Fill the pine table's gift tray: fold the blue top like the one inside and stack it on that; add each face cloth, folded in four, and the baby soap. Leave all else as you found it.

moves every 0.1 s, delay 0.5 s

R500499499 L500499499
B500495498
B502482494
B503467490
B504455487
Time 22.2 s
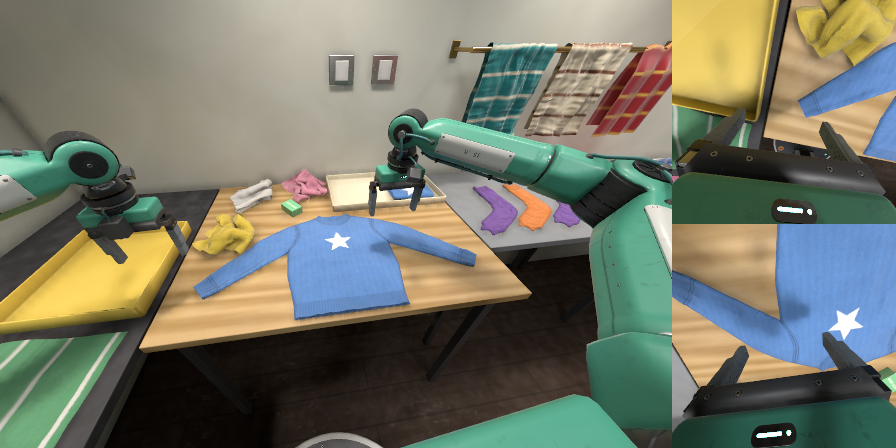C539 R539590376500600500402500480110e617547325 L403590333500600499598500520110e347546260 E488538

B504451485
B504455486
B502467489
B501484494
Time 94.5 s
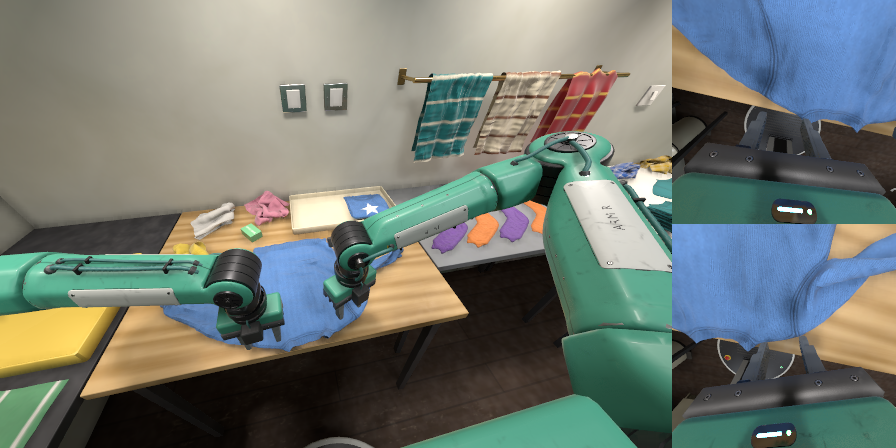C539 R508627324500600500582500558044e595540336 L461627305500600499597500526051e369563292 E488538

R491499534500505500500 L509496506
R490499538501504500500 L511498508
R489498541501504500500e487502505 L514499509
R489498542501505500500e486502505 L518499511
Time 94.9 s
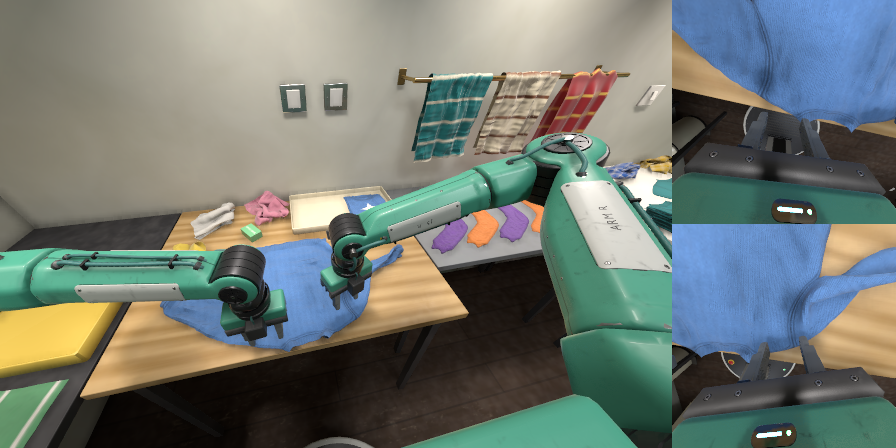C539 R506627331500600500585500553043e594541336 L462626306500600499597500526045e371562294 E488538

R489499542501505500497e482506506 L521499513
R489499543500504500497e481507506 L524500515
R488498544500504501500 L527499516
R489498542501505500500 L529499517
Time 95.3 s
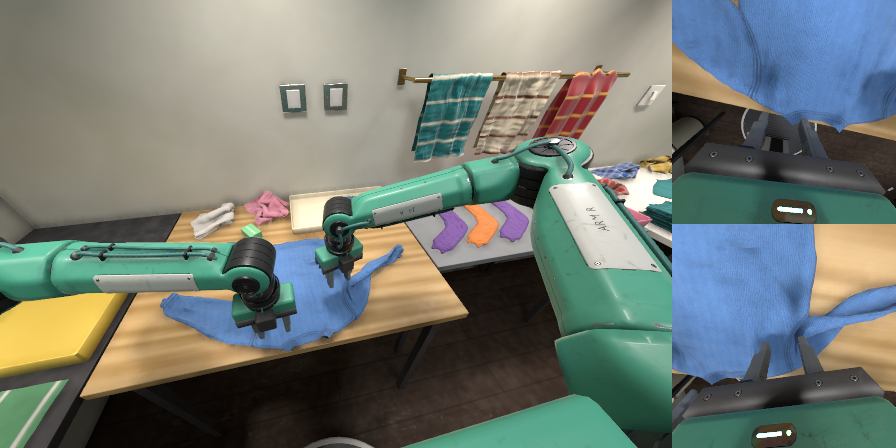C539 R502627347500600500588500547041e591542337 L467625310500600499597500526045e375562297 E488538

R489499539501505500500 L531499518501501500497
R489498537501505500500 L533499519
R491498534501505500500 L534499519
R492498530501504500500 L533499519e533499513
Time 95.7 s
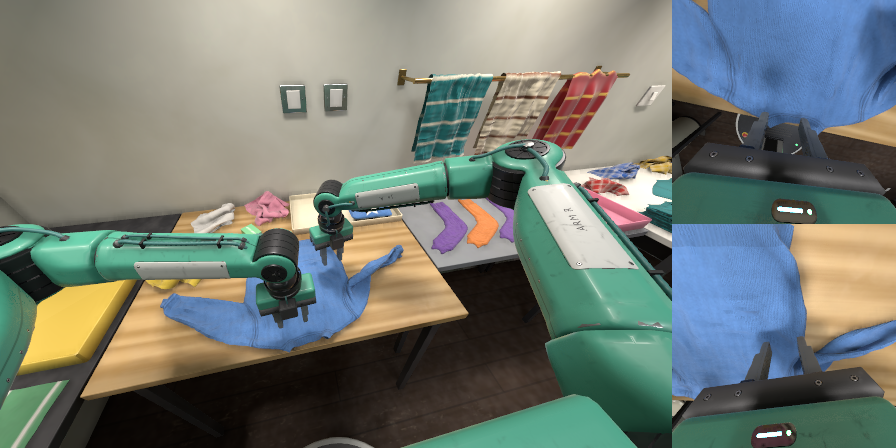C539 R497627366500600499591500541038e583544340 L477625316500600499597501526045e384562303 E488538

R493498525501504500497 L532499519
R494499519501505500497 L531499518
R496499513501505500500 L530499517
R498499506 L528499516
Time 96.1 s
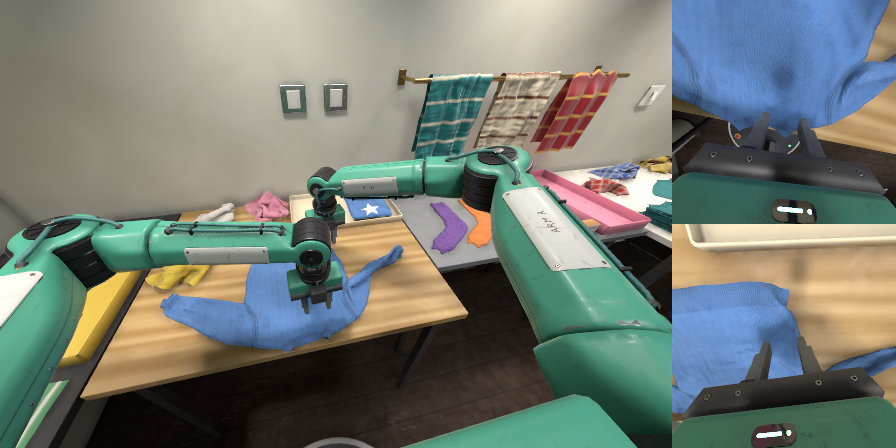C539 R492627384500600499594500533038e574548342 L491625324499600500597501525042e398563310 E488538

L526499515
L523500512
L519500510
L514499508
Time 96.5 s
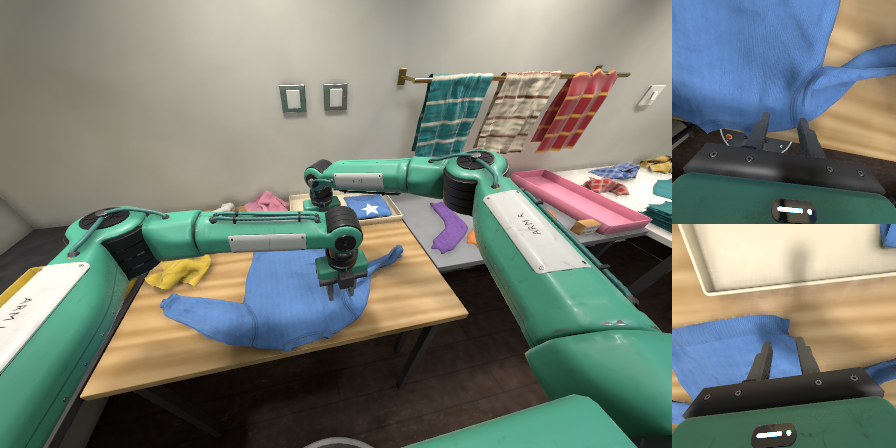C539 R490626393500600499596500528035e566550343 L503625332499600500597501525042e413563316 E488538

L510498506e511499501
L505499503e507497501
Re496501500 L501499500e502499499
hold
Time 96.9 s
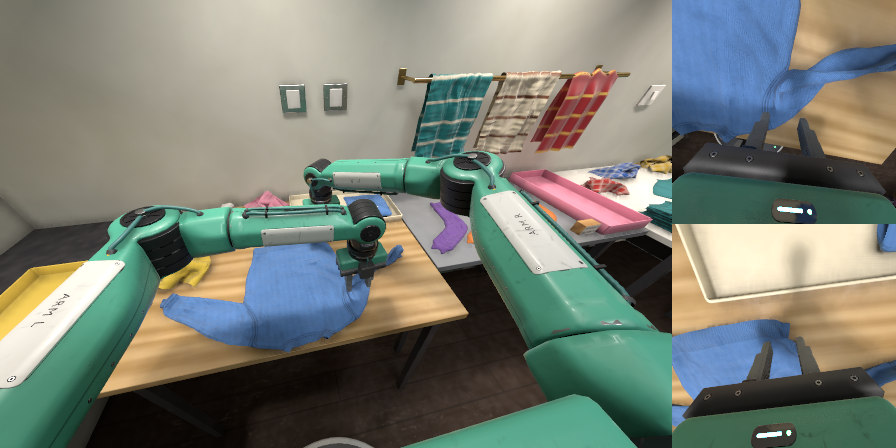C539 R489626395500600500597500526035e564551343 L516625339499600500597501525042e425564318 E488538

hold
hold
hold
R499499500 L499499499
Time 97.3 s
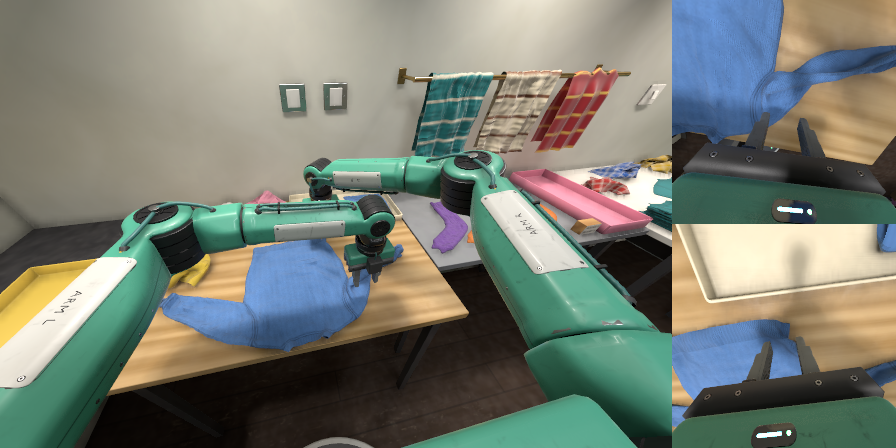C539 R489626395500600500597500526035e564550343 L520624342499600500597501525042e430562318 E488538

hold
hold
R499498499
hold
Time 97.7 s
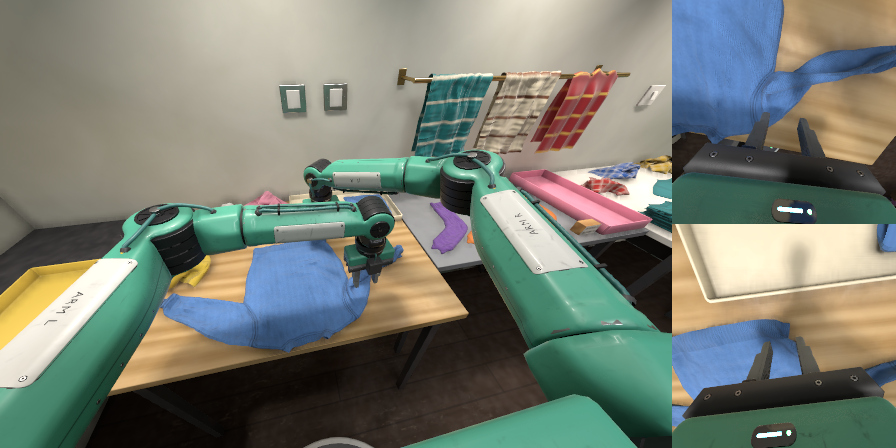C539 R489626395500600500597500526035e564550343 L520625342500600500597500525042e430563318 E488538

hold
R500504497 L498505499500499500497
R501510494500500500497 L496512499
R501516493 L495517500
R501518492 L495519500501500499497
R501518492 L496519500
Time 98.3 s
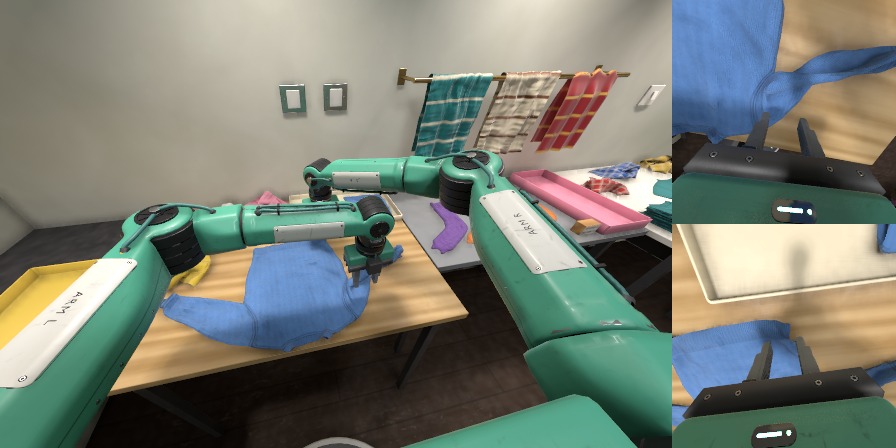C539 R489626396500600500597500526035e564550343 L519625342500600500597500525042e430563318 E488538

R501515494 L497517499500500500500
R500512497 L499513499
R500510498 L500510499
R500507499500500500497 L500507499
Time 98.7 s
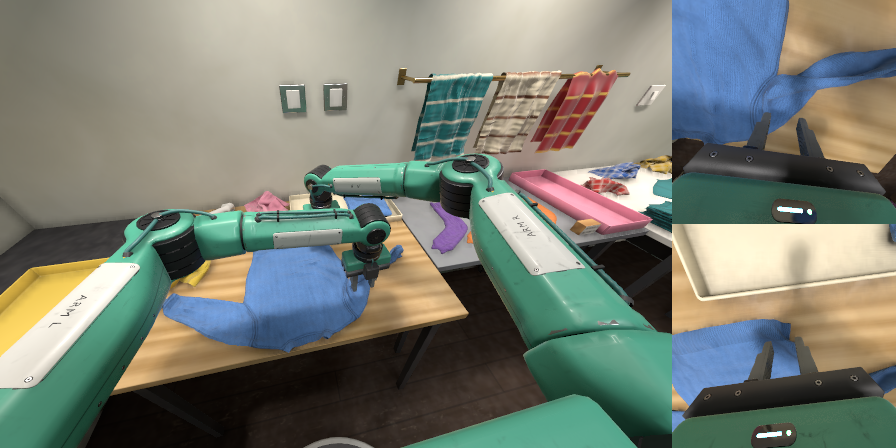C539 R489631394500600500597500526032e564552343 L518631342500600500597500526036e429566318 E488538

R500505499 L499505499
hold
R500503499500500500496 L499502499500500500493
R499503499 L498502499
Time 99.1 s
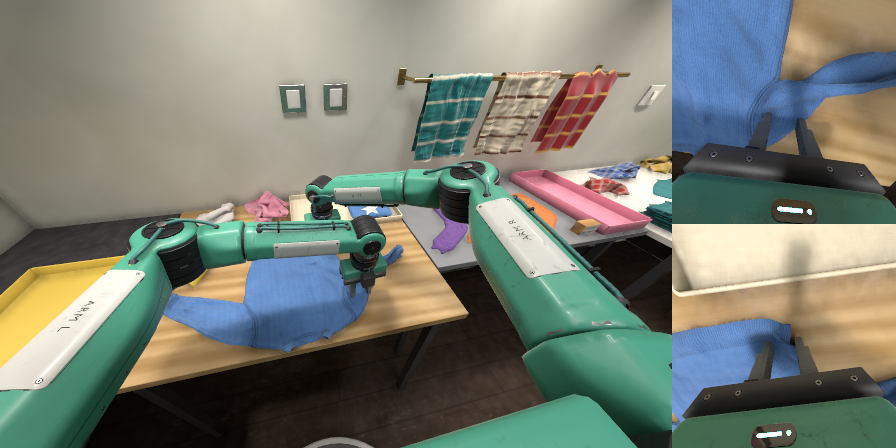C539 R490638392500600500597500526032e565556343 L517638342500600500597500526036e428570318 E488538

R498503498500500500495 L497502499500500500494
R497503498 L496502499
R497503498500500499495 L495502498500500500494
R496503498 L495502498
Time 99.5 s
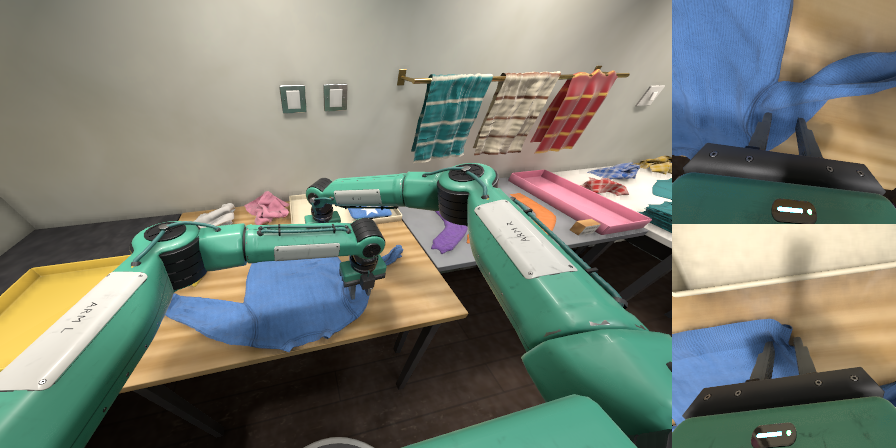C539 R489640392500600500597500526025e565557344 L517640342500600500597500526036e429572318 E488538

R496503498500500500495 L495502498500500500494
R496503498500500500500 L495502498
R496503498500500500497 L495502498500500500496e497498500
R496503498 L495502498
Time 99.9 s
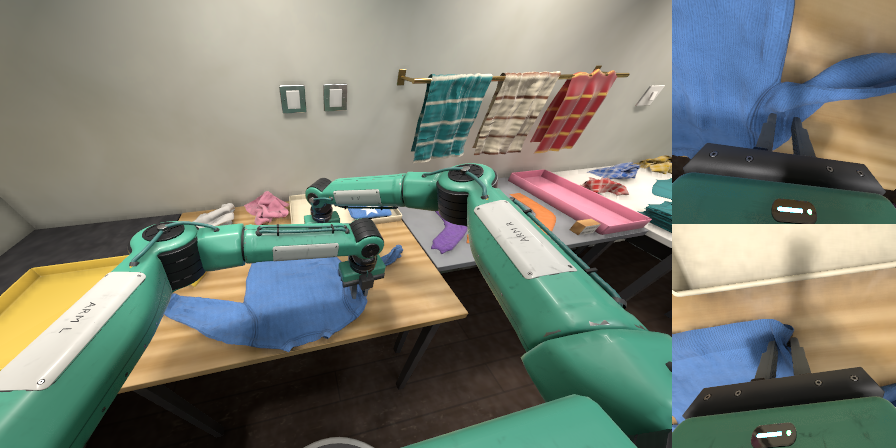C539 R488639392499600500597501526015e565557344 L516640342500600500597500526018e428572318 E488538

R497503498 L495502499500500500503
L496502499
R498503498 L497502499499500500495
hold
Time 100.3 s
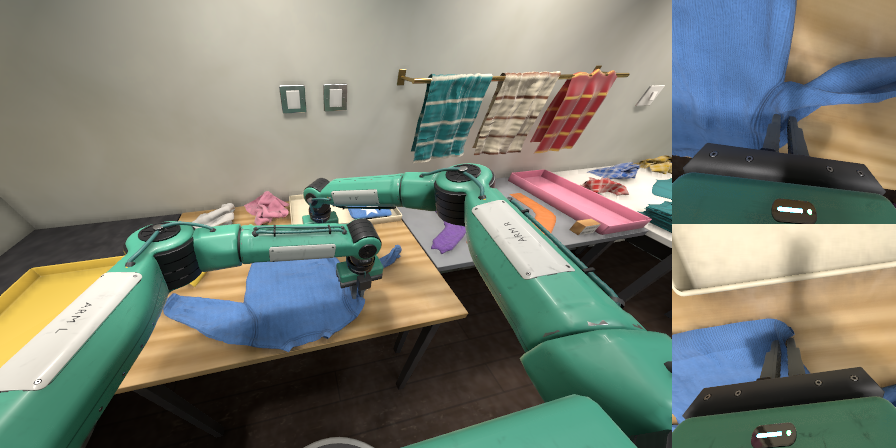C539 R487639392499600500597501525006e563557344 L515640342500600501597500526005e426572318 E488538

hold
hold
hold
hold
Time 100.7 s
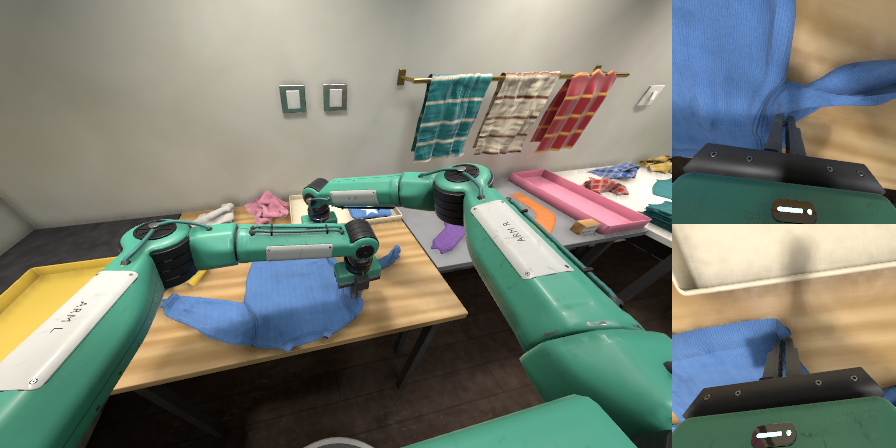C539 R487639392499600500597501525006e563557344 L514640342500600501597500525006e425571318 E488538

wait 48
R499501498500500498500 L498498499501499499500
R499499498501500497500 L497494499501499498500
R498496499501500497500 L496489498501500497500
R499493499501500497495 L496484498501500497500
R500490499501500497500 L495482498501500497500
R500490499501500497500 L495483497500500497500
R499491499501500497500 L494485497500500497500
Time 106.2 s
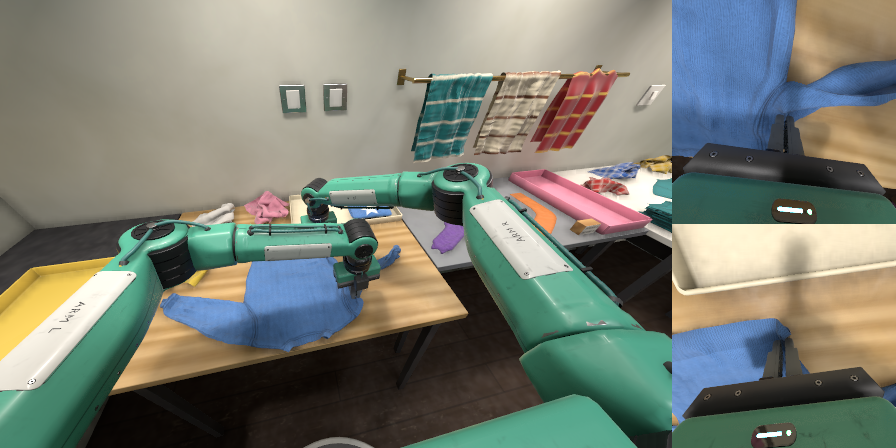C539 R486639391501600500597499525005e562557344 L513639341501600501596499526003e424571317 E488538

R499492499501500497500 L494486497501500497500
R498493499501500495500 L492487497502500495500
R498494499502500493500 L490489496502500493500
R496495498502500491500 L486490496502500492500
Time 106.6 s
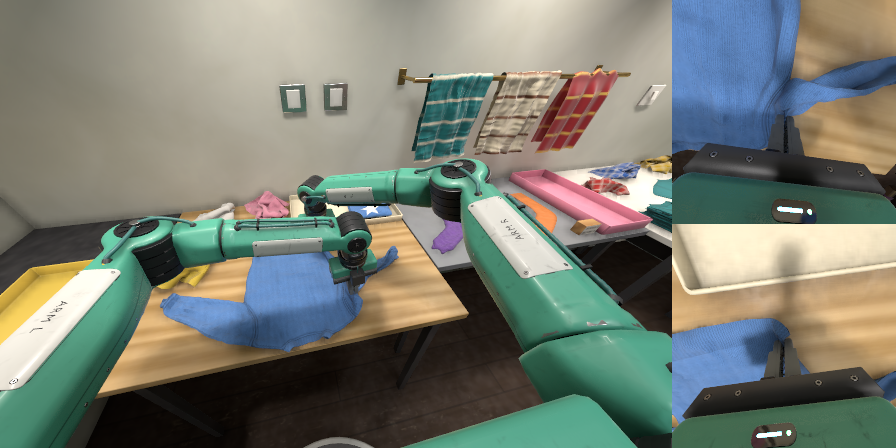C539 R487637391505600501597495525003e561555343 L512634341505600502596495526003e420569317 E488538

R495495498503500491500 L485491496502500491500e470501490
R494495498503500491500 L484492495502500492500e468504488
R494495498502500491500 L483492494503500492500e470506487
R494497498502500492500 L483494494503500492500
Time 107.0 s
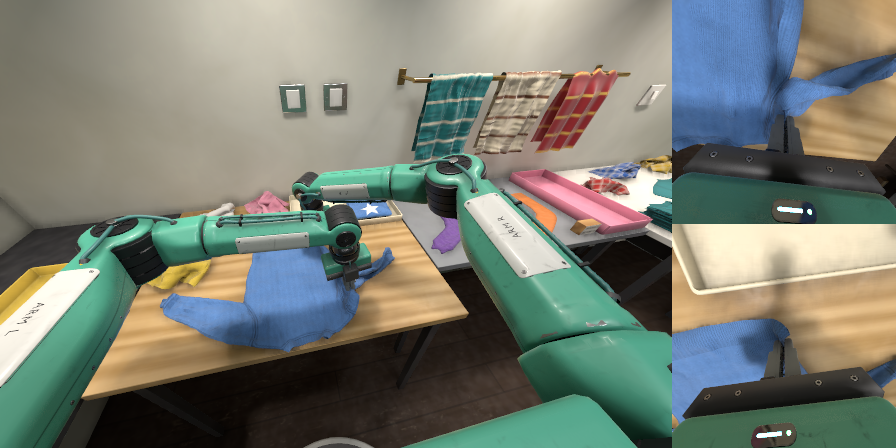C539 R486634391511599503596488525003e557552343 L509627340512599504596487526003e413567316 E488538

R495498498503499492500 L484496495502500492500
R496498498503500492500 L486499495502500492500
R495499498502500492500 L486501495502500492500
R495501497502500492500 L486503495502500493500
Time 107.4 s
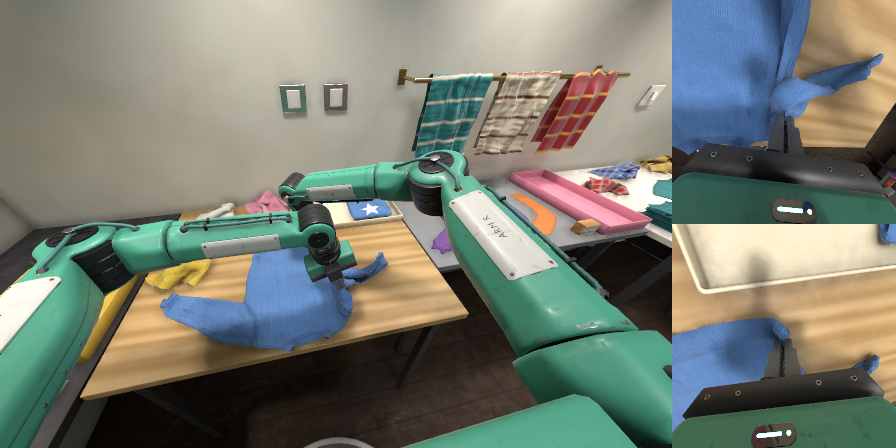C539 R484632391524597506594475524003e549550342 L502624338525597506593475525003e401568311 E488538

R495501497502500493500 L486505495502500493500
R496501498502500493500 L487506495502500493500
R497501498502500493500 L487506496502500493500
R496501498502500493500 L489507496502500493500
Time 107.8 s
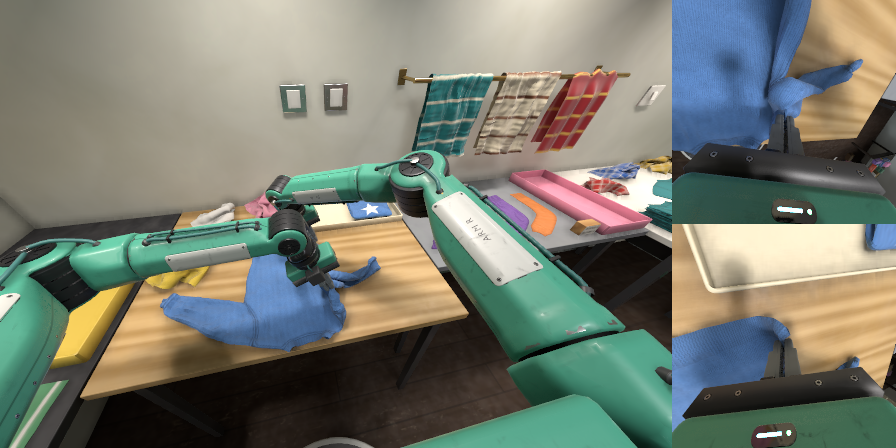C539 R482631390534593509590464524003e541550341 L496622336535593510590464524003e388571305 E488538

R497501498502500493500 L491508497502500493500
R498503498502500493500 L492509497502500493500
R498504498502500494500 L493510497502500494500
R498504499502500495500 L494512497502500495500
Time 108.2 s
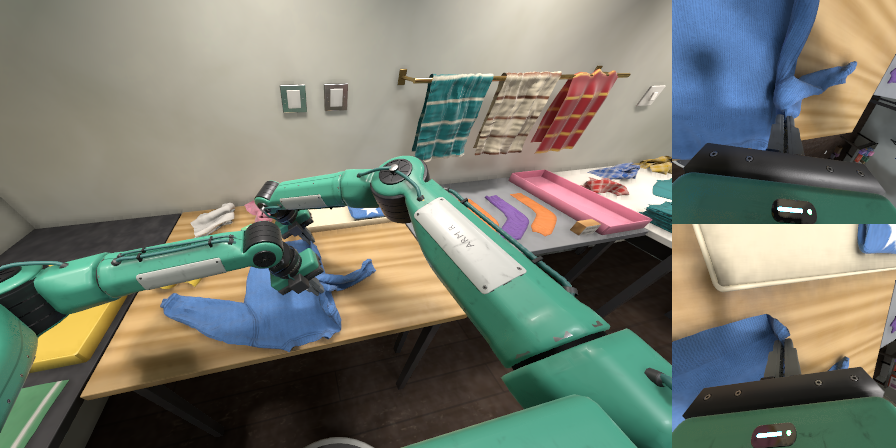C539 R480632390545589511586454523003e532552339 L490625335545589512586454523003e378577297 E488538

R499504499502500495500 L495513498501500495500e492509488
R499504498502499495500 L496511498501500495500
R499503498502499495500 L497509498502500495500
R500500499501500497500
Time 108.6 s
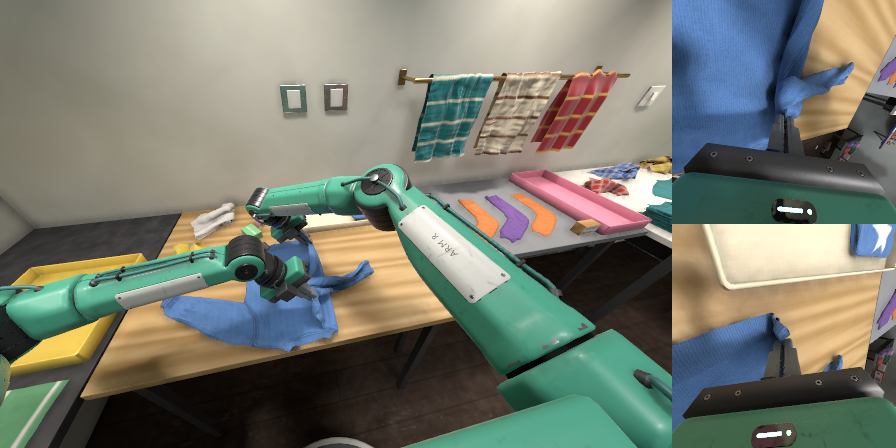C539 R478633389555583514580444521003e524555337 L485629333555582515579443521003e371582290 E488538

hold
hold
hold
hold
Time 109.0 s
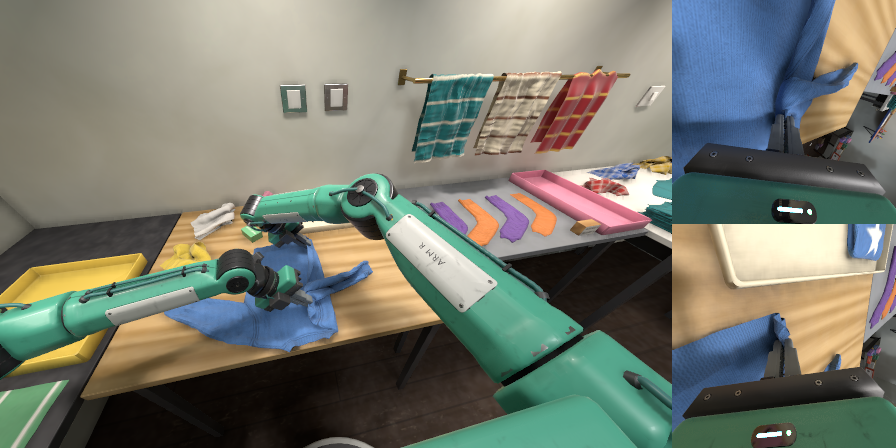C539 R477635389560578516576438520003e519558334 L483634333560578516575438521003e367587284 E488538

hold
L502499500
R502499499 L503499500
hold
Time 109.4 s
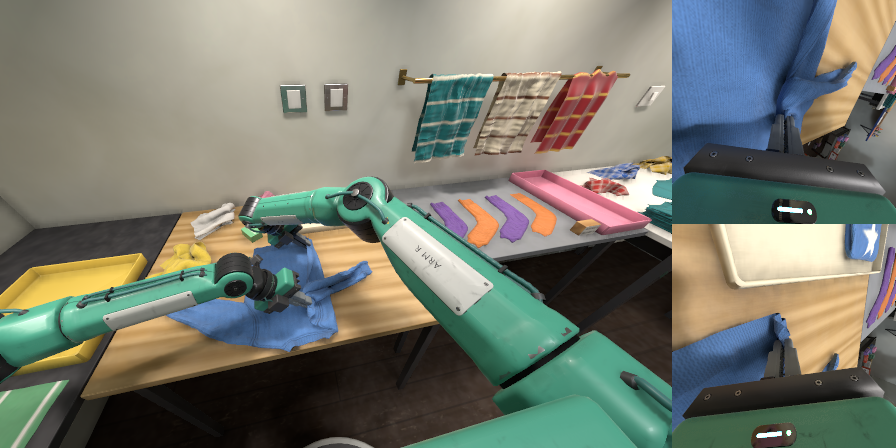C539 R477636389562577517574436519003e517560334 L482635333562576517574436520003e366588282 E488538

R502499499
hold
hold
L501500499
hold
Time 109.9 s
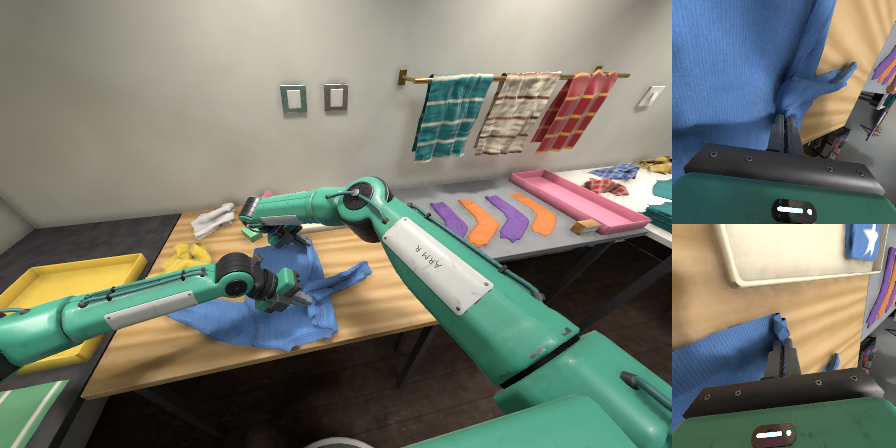C539 R477636389562577517574436520003e517560334 L483635333562576517574436520003e366588282 E488538

hold
R502499499500500500510
R501498499500500500506
R500498499500500500510
R499497499
R499497499500500500505
R496497498500500501500
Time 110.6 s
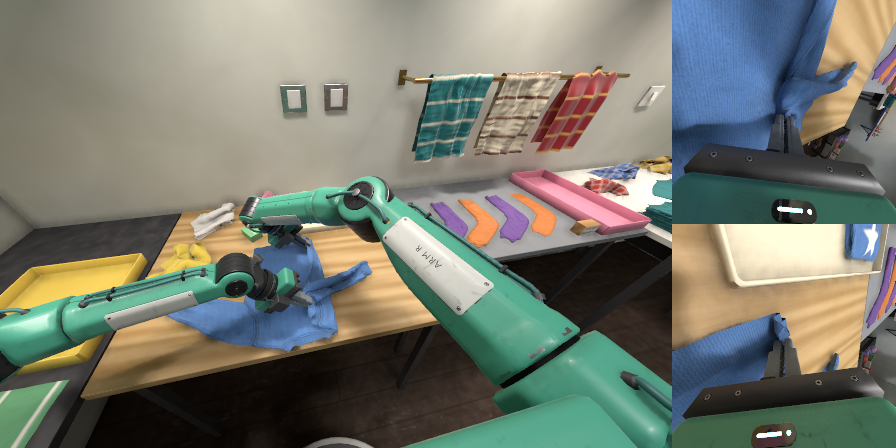C539 R477636389562577517574436519003e517559334 L483635333562576517574436520003e366588282 E488538

R494498497500500502500
R491498496499500503500
R489498496
R488498496500500502500
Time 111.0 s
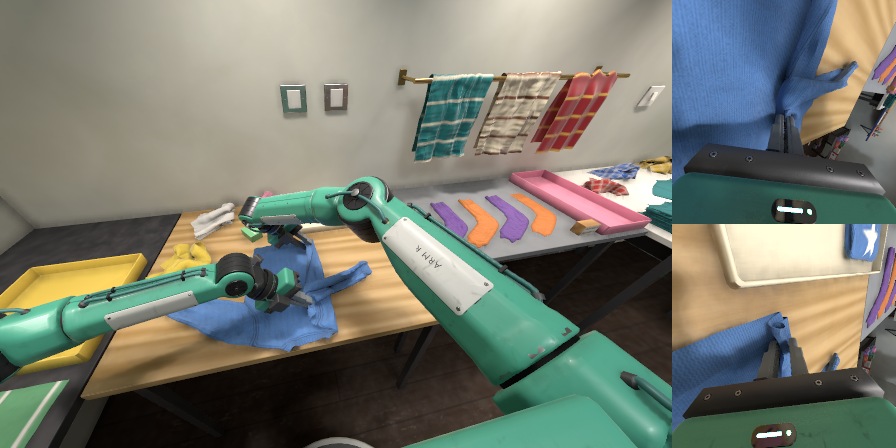C539 R476635389562577516574436520016e517559334 L483635333562576517574436520003e366588282 E488538

R488498496500500502503
R491498496500500503500
R494497497499500503503
R499491499498500506500
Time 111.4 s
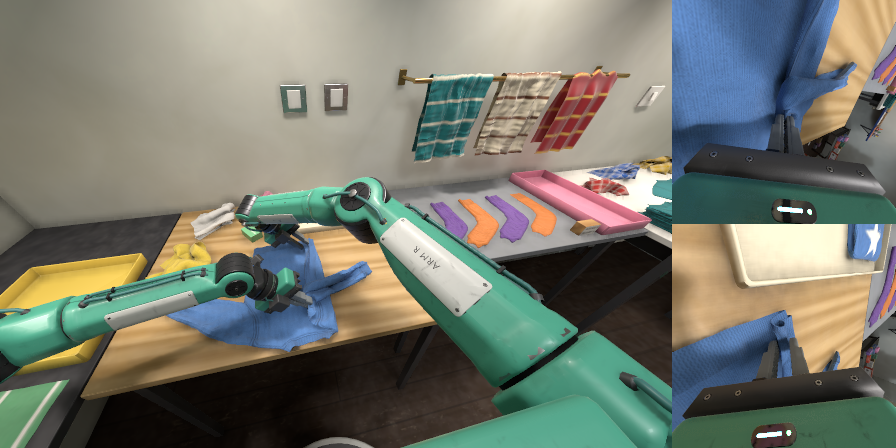C539 R473635388560578516576438520017e515560333 L483635333562576517574436520003e366588282 E488538

R501486498497500510503
R504480497497500512500
R503476496497500512504
R503478496497500512500
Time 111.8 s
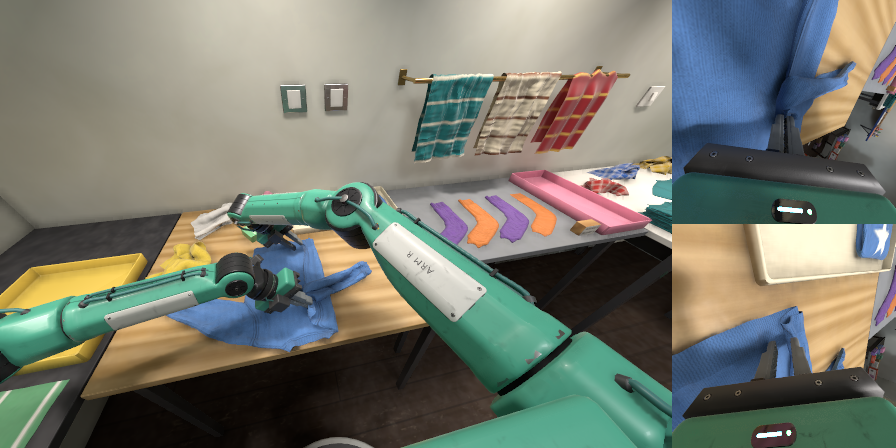C539 R468634387558580515578440520020e512561331 L483635333562576517574436520003e366588282 E488538

R503484495497500512500e527485508
R506492495497499509500e523490506
R509497494497497506500
R514500491498497504500
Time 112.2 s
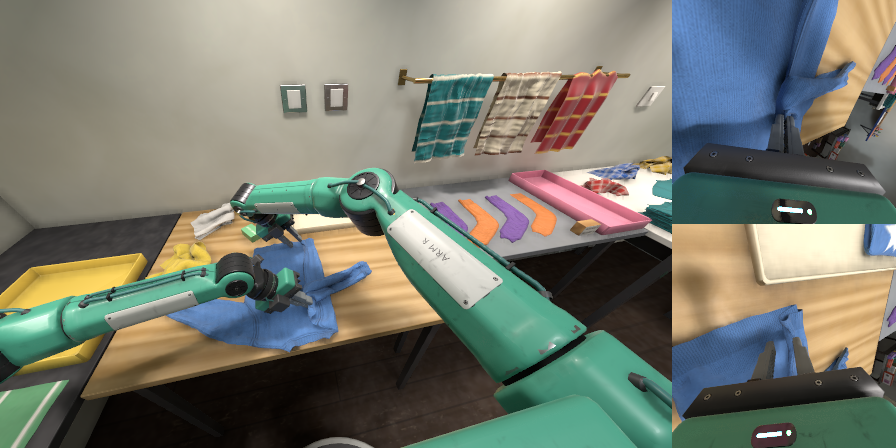C539 R467629387547587512584451522026e520554335 L483635333562576517574436520003e366588282 E488538

R518499490498497504503
R523499490498497505500
R527500489498496505500
R530500487498496504500
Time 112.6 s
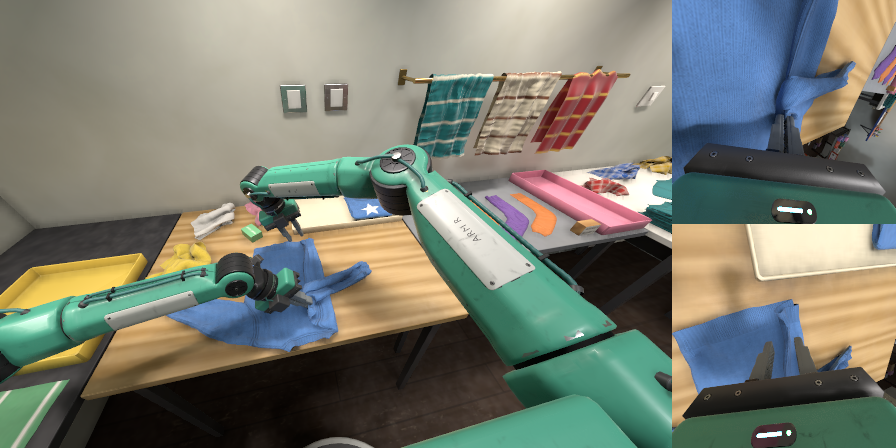C539 R469622385532594509591467525030e532546338 L483635333562576517574436520003e366588282 E488538

R531500486498497504503
R533500486498497504500
R535500486498497504500
R535500486498497504500
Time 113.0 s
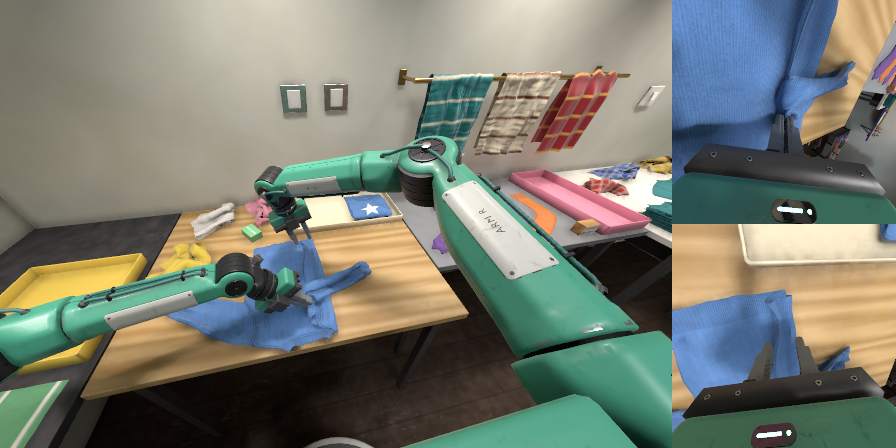C539 R476622381525596508592474530033e545543341 L483635333562576517574436520003e366588282 E488538

R535500486498497504500
R534500486497497504500
R533500487497497504503
R531500488498496504500e536499490
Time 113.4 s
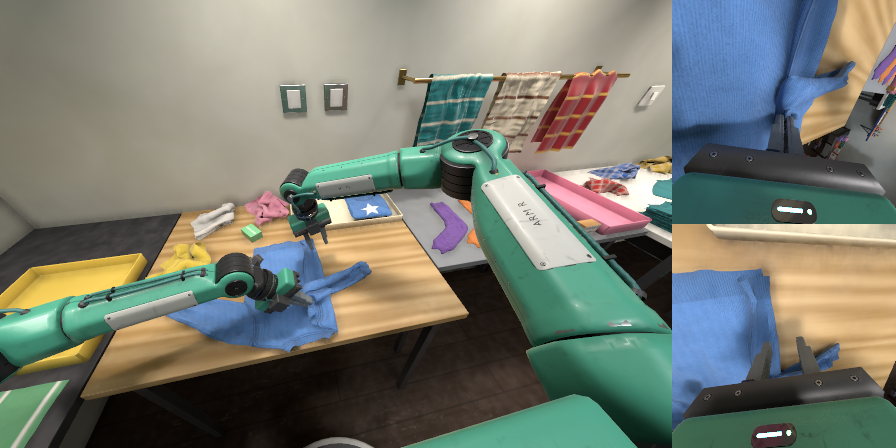C539 R489623376519598507591480536036e563541342 L483635333562576517574436520003e366588282 E488538

R528500488498496504503
R524500489498497504500
R521500491498497504500
R516499493498497504500
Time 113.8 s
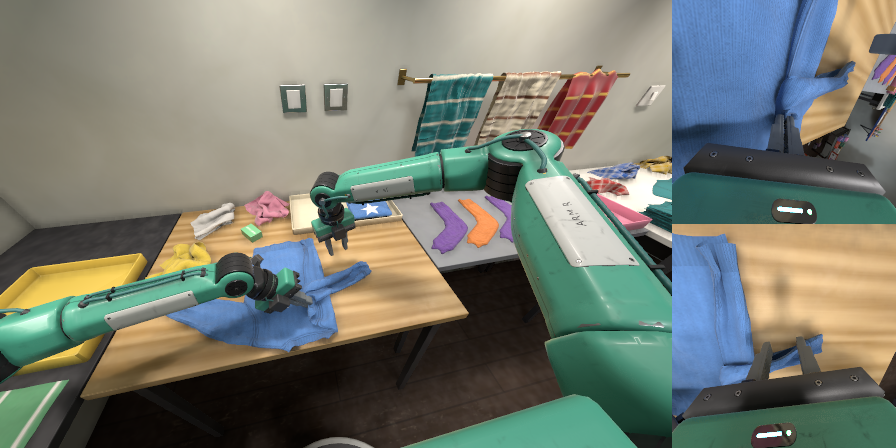C539 R504623370512599504591487541036e582540339 L483635333562576517574436520003e366588282 E488538

R511499495498497504500
R506499497
R502499498500499501500
R500499499
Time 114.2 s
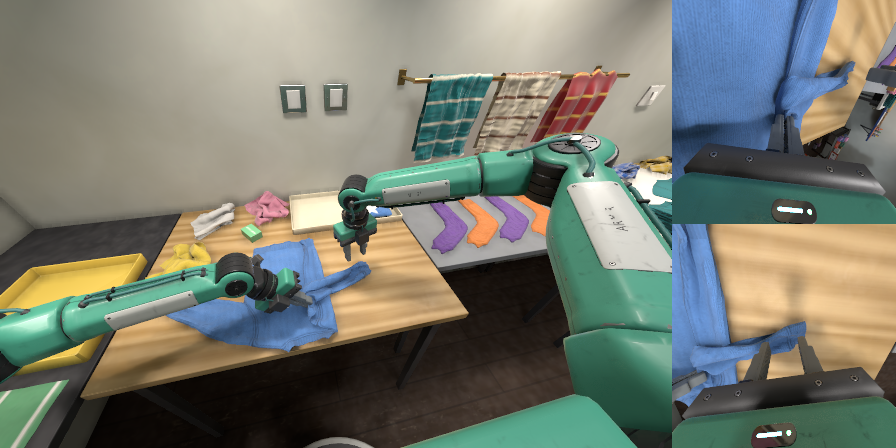C539 R516623365505600502589494546040e598541334 L483635333562577517574436520003e365588282 E488538

hold
hold
hold
R500500499
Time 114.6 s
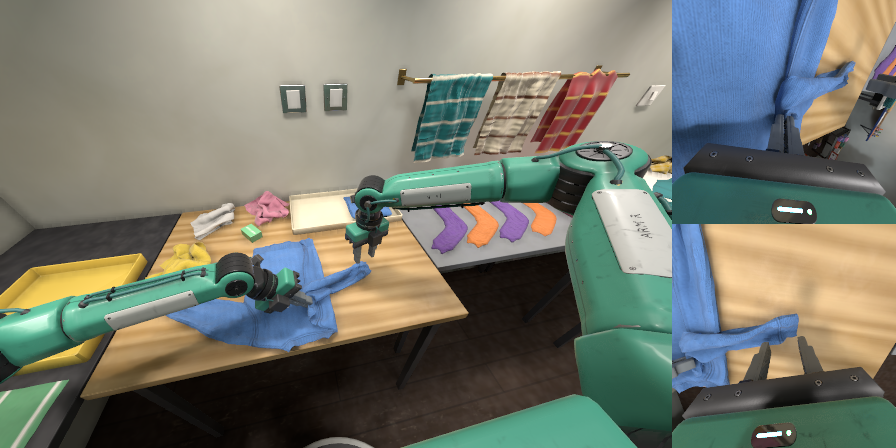C539 R521623363500600500587500549040e605542331 L482635333562577517574436520003e365588282 E488538

R499500499
hold
hold
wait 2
R499506500
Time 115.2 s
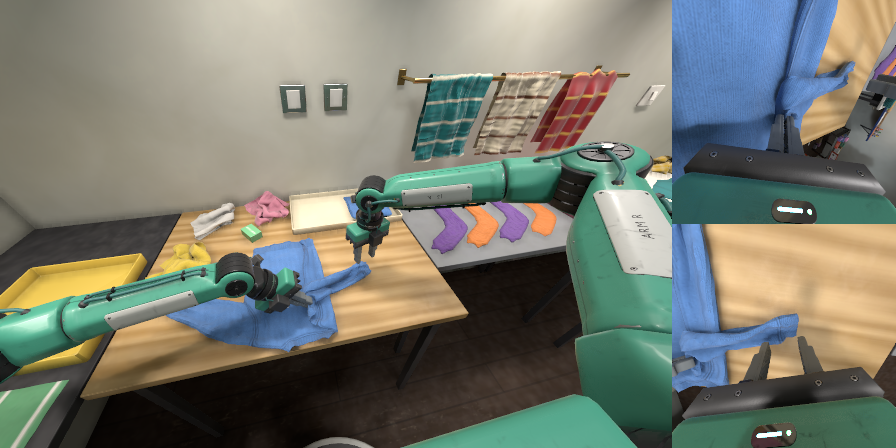C539 R521623363499600500587500550040e606542331 L483635333562577517574436520003e365588282 E488538

R498513500500500499497
R497519500
R496522501
R497522500
R498519500
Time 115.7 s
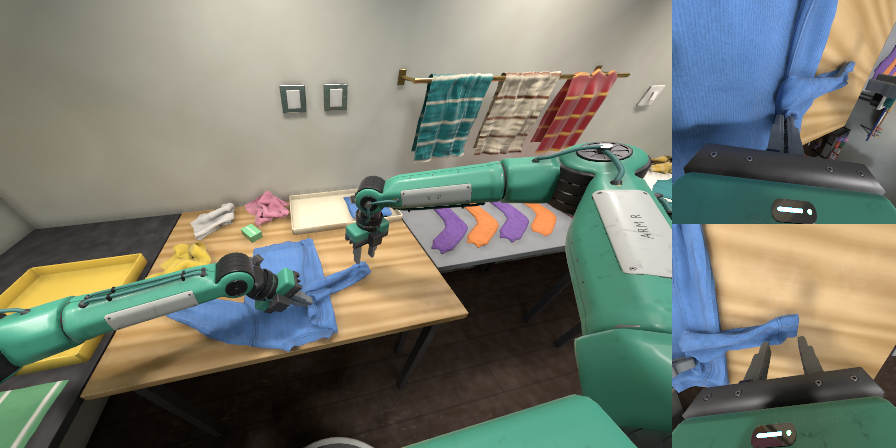C539 R521624363499600500587500550040e606542331 L483635333562577517574436520003e365588282 E488538

R499515500
R500510499
R500507499
R500505499500500500497
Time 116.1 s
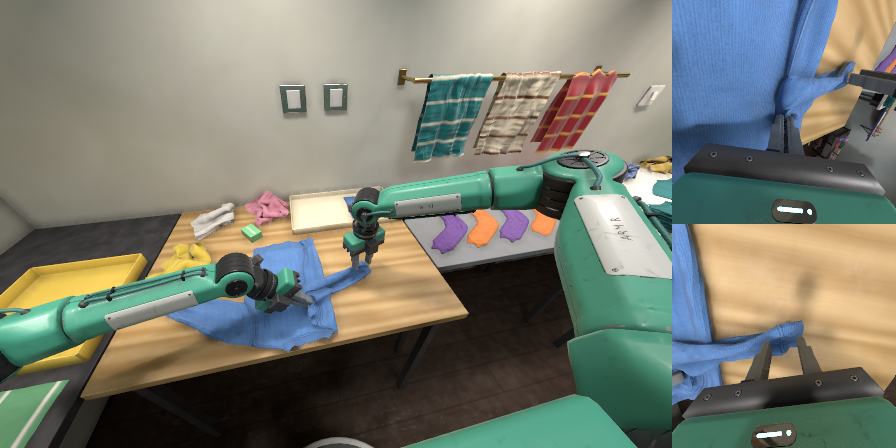C539 R520633364501600500587500550037e603546333 L483635333562577517574436520003e365588282 E488538

R500505499500500500496
R500504499500500500494
R500504499e495499502
R499504498500500499494
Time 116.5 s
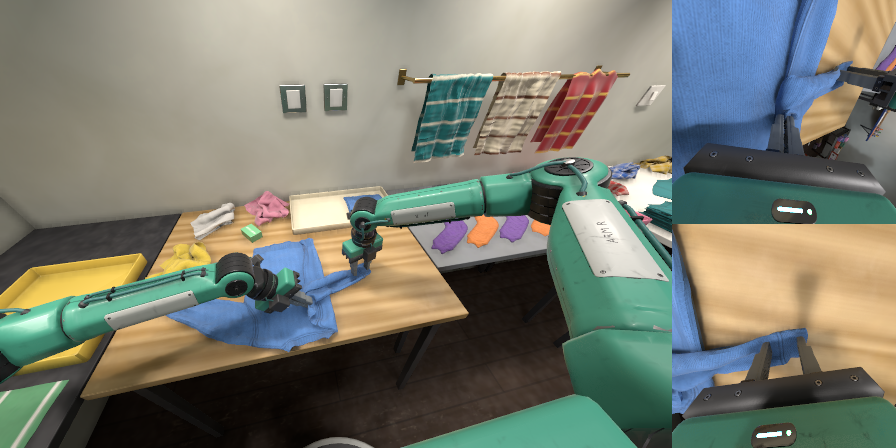C539 R519639364500600500587500550037e601550334 L483635333562577517574436520003e365588282 E488538

R498504497
R498504497500500499494
R497504496
R498504496499500499494
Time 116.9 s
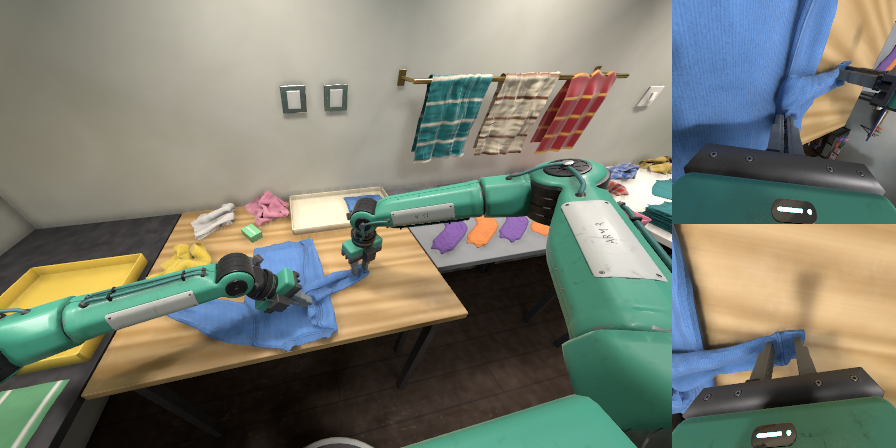C539 R519639364499600500587501550029e602551335 L483635333562577517574436520003e366588283 E488538

R497504496
R498504497500500500496
R497504496500500500500
R498504496
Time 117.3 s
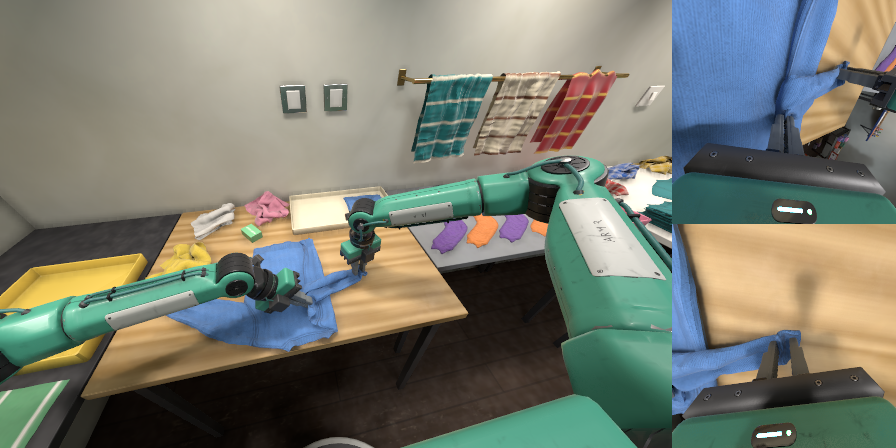C539 R518639364500600500587500550017e600550335 L483635333562577517574436520003e365588283 E488538

R498504497499500499495
hold
R500504498500500500500
hold
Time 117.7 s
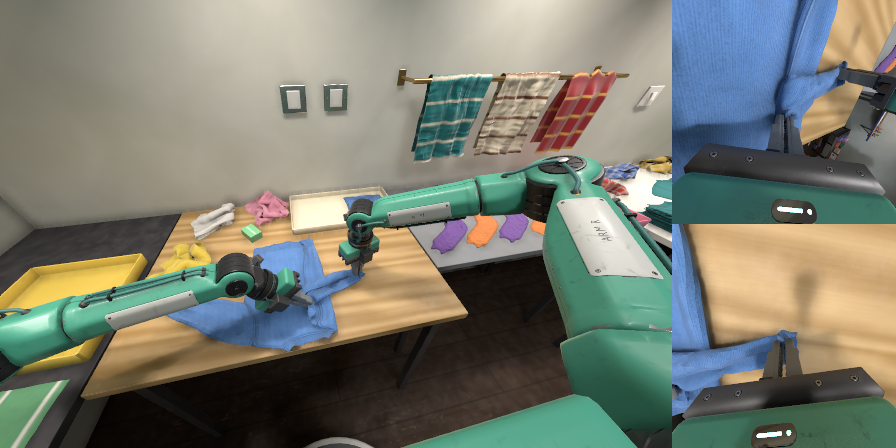C539 R517639363500600500587500550006e599550335 L483635333562577517574436520003e366588283 E488538

hold
hold
hold
R499499499499498500500
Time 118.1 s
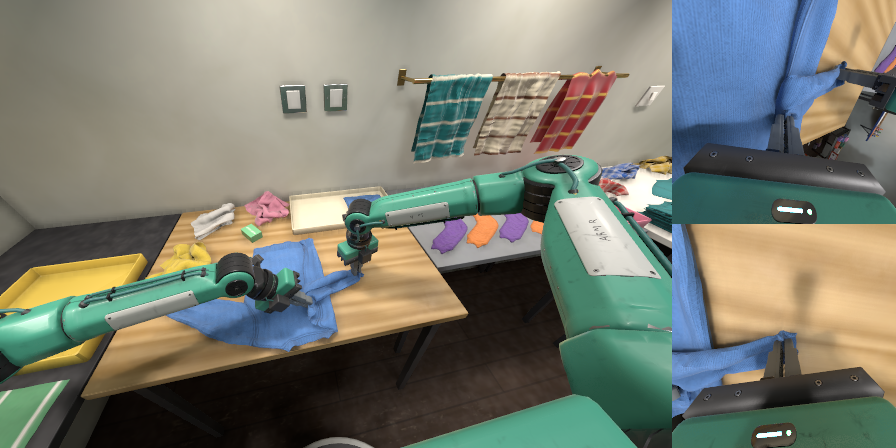C539 R516639363500600500587500550004e598550336 L483635333562577517574436520003e365588283 E488538

R498493499499497500500
R497485500500496500500
R496480501501496500500
R496480502500496500500
R495483503500495499500
R492488505500490500500
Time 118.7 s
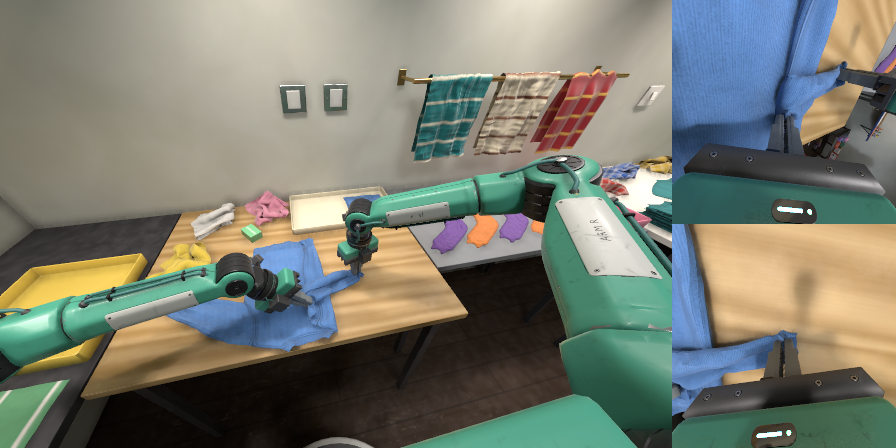C539 R516639363500600500586500551004e599550335 L483635333562577517574436520003e365588283 E488538

R488492507500485500500
R484493509500483500500
R480493511500483500500
R477495511501483500500
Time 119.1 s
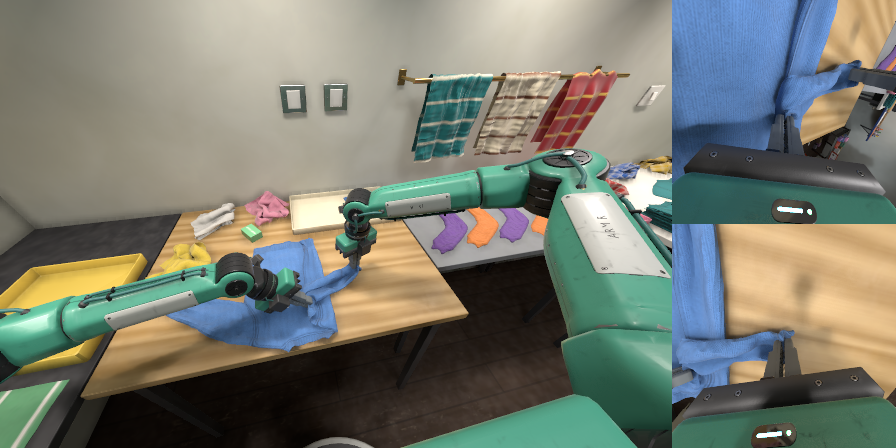C539 R514631364500600500583500556004e598547335 L483635333562577517574436520003e365588283 E488538

R476496511501483500500
R476496511500483500500
R476497510500483500500e474502506
R477499507501482500500e475501505
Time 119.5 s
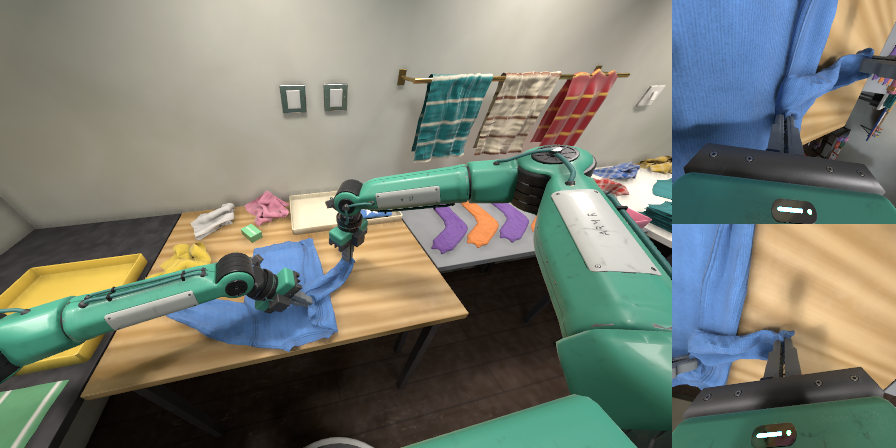C539 R508628367500600499569500573004e594546337 L483635333562577517574436520003e365588282 E488538

R477500505501482500500
R477501504500482500500
R477502503500482500500
R477502503500481501500
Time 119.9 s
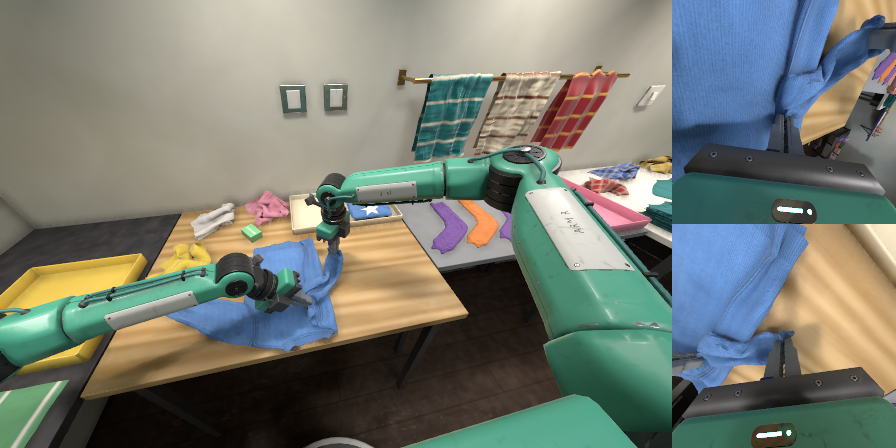C539 R499626372501600499551500586004e583547340 L483635333562577517574436520003e366588282 E488538

R478502502500481501500
R481503501500482500500
R483504501501483500500
R486505501501487500500
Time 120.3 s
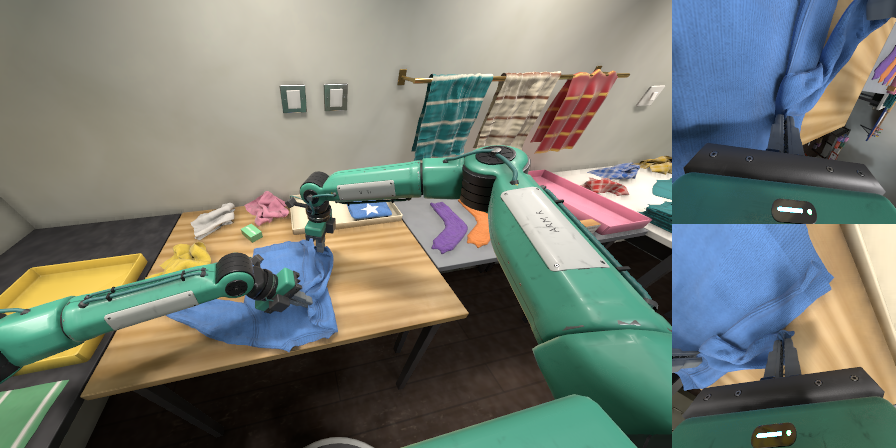C539 R487627375501600500522500598004e573548342 L483635333562577517574436520003e366588282 E488538

R489507501500492500500
R491510501500494501500
R492511500500494501500
R494509500500494500500
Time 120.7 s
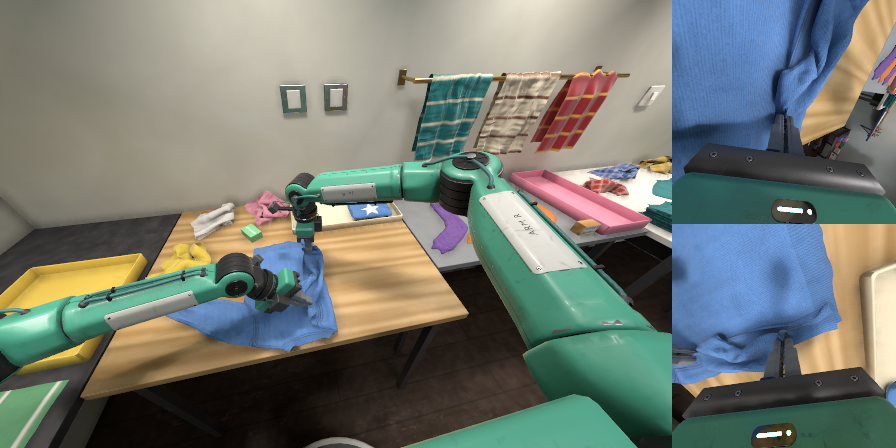C539 R478628376501600500494500600004e564551343 L483635333562577517574436520003e366588282 E488538

R496506500500494500500
R499503500500496500500
hold
R501499499
